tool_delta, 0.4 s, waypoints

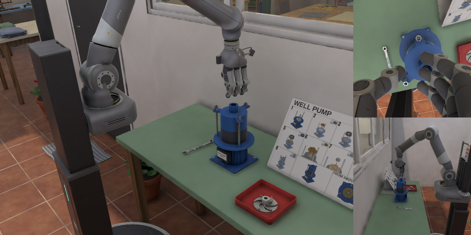R 182 572 1342, 1 100 0, 35 0 -94, 23, tips 0 -24 176, 30 22 178, 0 22 178, -30 21 178. Camera 891, -4 45 89, 100 8 0

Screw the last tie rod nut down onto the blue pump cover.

R468493508500500414499t500500500i500500500m500499500r500500500
